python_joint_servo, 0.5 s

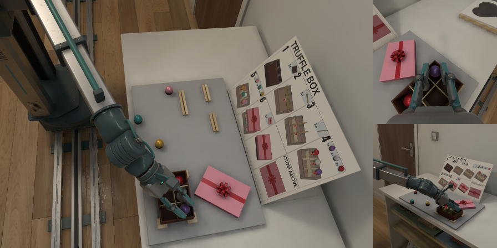R joints 68 81 176 172 -145 34 -44, 481 -872 75, 58 -57 -58, -71 -71 0, 26. Torso joints 642. Camera 388 -1014 837, 17 45 -88, 98 -18 9
arm.servo_j([1.186, 1.416, 0.176, 0.172, -2.532, 0.592, -0.769])
arm.gripper.move(0.026)
torso.move(0.642)

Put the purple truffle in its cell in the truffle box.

arm.servo_j([1.186, 1.413, 0.177, 0.173, -2.533, 0.588, -0.770])
arm.gripper.move(0.030)
